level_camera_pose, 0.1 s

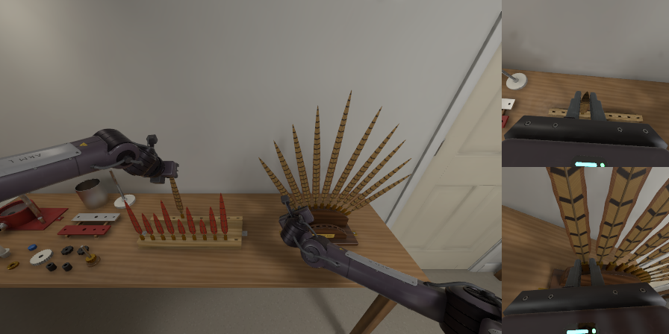R 185 539 541, 27 43 86, 85 -53 0, 15. L -299 391 574, 0 71 71, 100 0 0, 16. Base. Head 0 31. Camera 650, 0 53 85, 100 0 0
R546635385527543586585447500015 L425598394500571571600500500016 B500500500 E500500

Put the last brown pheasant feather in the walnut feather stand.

R545634381527543586585447500026 L425594394500571571600500500012
